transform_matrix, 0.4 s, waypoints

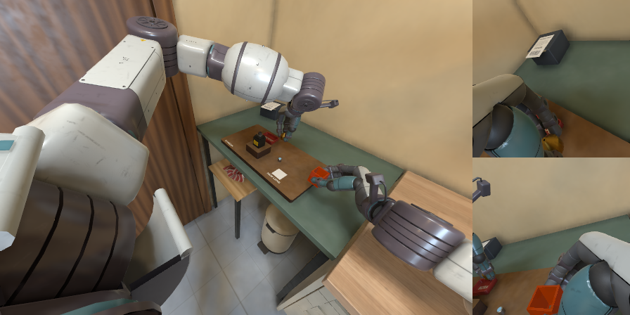R 616 176 95, 1 82 -57, 100 -1 1, 34, tips 22 29 153, 30 83 154, 6 83 155. L 711 413 90, -2 0 -100, -48 -88 1, 19, tips 21 -38 153, 34 -76 155, 9 -77 155. Base. Camera 190 68 477, 45 60 -66, 80 -60 0
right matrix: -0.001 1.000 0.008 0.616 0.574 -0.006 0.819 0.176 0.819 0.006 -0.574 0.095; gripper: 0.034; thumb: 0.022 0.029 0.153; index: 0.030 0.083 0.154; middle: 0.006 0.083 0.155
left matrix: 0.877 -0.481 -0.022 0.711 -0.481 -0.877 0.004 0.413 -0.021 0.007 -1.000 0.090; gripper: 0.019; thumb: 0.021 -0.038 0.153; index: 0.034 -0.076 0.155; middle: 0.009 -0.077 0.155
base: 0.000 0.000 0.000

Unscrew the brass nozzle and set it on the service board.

right matrix: 0.000 1.000 0.008 0.615 0.574 -0.006 0.819 0.176 0.819 0.004 -0.574 0.094; gripper: 0.019; thumb: 0.024 0.058 0.145; index: 0.029 0.063 0.148; middle: 0.007 0.073 0.151
left matrix: 0.705 -0.709 -0.005 0.733 -0.709 -0.705 -0.004 0.398 -0.001 0.006 -1.000 0.036; gripper: 0.004; thumb: 0.024 -0.067 0.143; index: 0.031 -0.062 0.150; middle: 0.008 -0.062 0.149
